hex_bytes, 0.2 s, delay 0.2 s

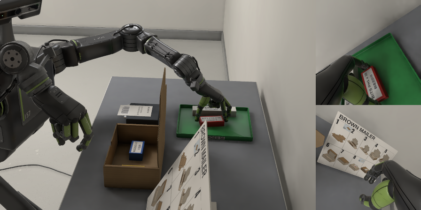R -189 578 932, 0 100 0, 95 0 -32, 34, tips 15 23 125, 24 71 125, 6 71 125, -10 40 66, -22 39 59. L 199 845 1532, -1 100 0, -99 -1 -10, 90, tips 15 6 124, 23 -97 127, 6 -101 125, -10 -40 66, -21 -39 60. Base. Camera 1723, 0 46 89, 100 -1 0

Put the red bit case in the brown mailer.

800800800800800800A5C8008008008008008008008008008008008008008008008008008008008008004C280A7488088057D880B8008047FF8018027EC8078017ED800800800
